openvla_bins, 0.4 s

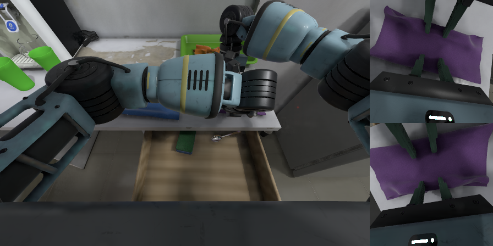R 143 -131 509, -2 76 64, -100 -4 2, 34. L 140 -64 466, 2 -2 100, 100 4 -1, 34. Base. Head 0 57. Camera 500, 0 -54 -84

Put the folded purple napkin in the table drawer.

128 130 131 128 128 128 78 128 129 131 128 128 128 79 128 128 128 128 128
